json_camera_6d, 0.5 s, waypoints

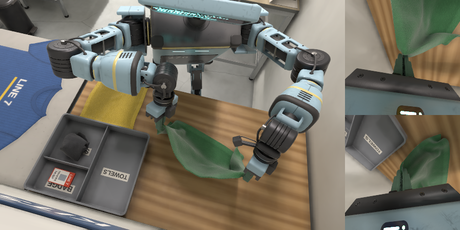R -46 39 764, -12 71 69, 60 -50 63, 3. L 248 204 696, -14 72 68, 60 -48 64, 3. Base. Camera 1698, 5 -46 -89
{"right": {"position": [-0.046, 0.039, 0.764], "rotation": [-0.790, -0.491, 0.367, 0.600, -0.499, 0.626], "gripper": 0.003}, "left": {"position": [0.248, 0.204, 0.696], "rotation": [-0.785, -0.501, 0.363, 0.602, -0.483, 0.636], "gripper": 0.003}, "base": [0.000, 0.000, 0.000]}

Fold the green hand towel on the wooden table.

{"right": {"position": [-0.071, 0.080, 0.645], "rotation": [-0.953, -0.274, 0.130, 0.252, -0.477, 0.842], "gripper": 0.001}, "left": {"position": [0.326, 0.191, 0.611], "rotation": [-0.953, -0.280, 0.120, 0.244, -0.468, 0.849], "gripper": 0.000}, "base": [0.000, 0.000, 0.000]}
